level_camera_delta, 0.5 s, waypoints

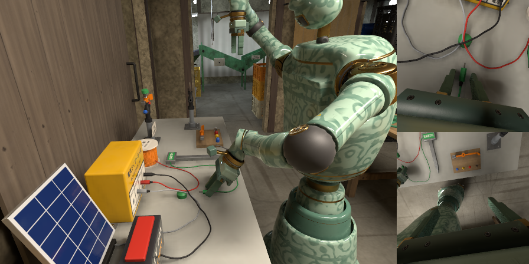R 165 67 1104, 0 100 0, -9 0 100, 110. L 18 482 684, -58 82 1, 1 -1 100, 34. Base. Camera 499, -1 37 93, 100 4 0

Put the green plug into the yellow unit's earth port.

R500500500 L500500500500500500466 B500500500
